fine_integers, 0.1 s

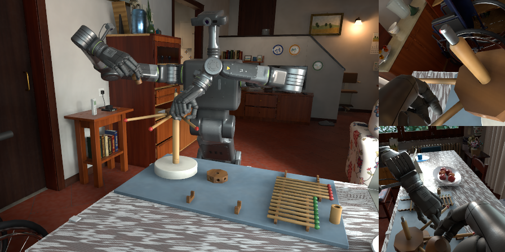R 489 -202 409, -51 40 -76, 53 84 8, 30, tips 15 25 124, 23 69 125, 6 69 125, -10 43 56, -22 42 51. L 489 -10 247, 2 2 -100, -61 79 0, 7, tips 18 -31 106, 18 -62 108, 6 -44 66, -10 -41 58, -22 -39 54. Base. Camera 1423 279 476, -93 -27 -24, -28 96 1
48947,-20167,40937,-6454,-23843,-3474,2953,1518,2475,12437,2321,6941,12514,605,6916,12532,-974,4348,5555,-2190,4150,5087,48862,-1003,24688,-10043,29509,209,744,1829,-3099,10625,1780,-6244,10758,639,-4443,6590,-983,-4135,5812,-2150,-3947,5424,0,0,0

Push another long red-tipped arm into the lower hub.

48956,-20159,40940,-6459,-23856,-3465,1496,1622,3666,12152,2248,6414,12348,597,6330,12341,-982,4284,5577,-2154,4151,5087,48868,-988,24700,-10048,29507,203,750,1729,-3104,10630,1744,-6213,10752,639,-4461,7179,-985,-4053,6398,-2084,-3921,5607,6,-6,-1
